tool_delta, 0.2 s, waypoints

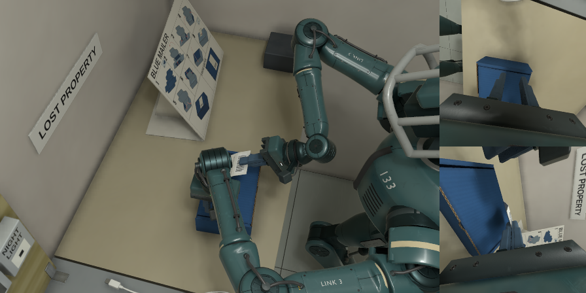R 66 984 680, -85 50 16, -49 -87 8, 0. L -11 1013 556, 0 100 1, -97 0 23, 30. Base. Camera 1150, 0 80 60, 100 0 0

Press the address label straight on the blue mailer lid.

R497483523500500500500 L497501500500500499500 B500500500
